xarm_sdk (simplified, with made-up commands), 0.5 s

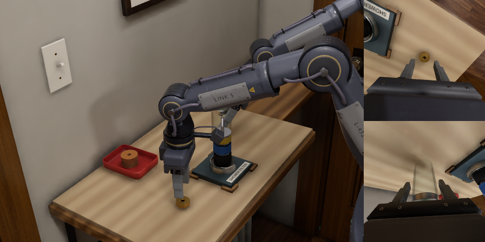R 581 -44 941, 44 25 -87, -49 87 0, 72. L 545 274 931, 0 0 -100, -24 97 0, 48. Camera 92 1058 1627, 43 -76 -50, -88 -47 -5
right.set_servo_cartesian([581.3, -44.2, 941.4, 179.8, 30.0, -151.0])
right.set_gripper_position(557)
left.set_servo_cartesian([545.2, 274.1, 930.9, -179.9, 0.2, -166.3])
left.set_gripper_position(369)

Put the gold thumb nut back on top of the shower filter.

right.set_servo_cartesian([581.1, -43.4, 951.7, 179.8, 30.1, -151.0])
right.set_gripper_position(410)
left.set_servo_cartesian([545.3, 274.2, 930.8, -179.9, 0.1, -166.3])
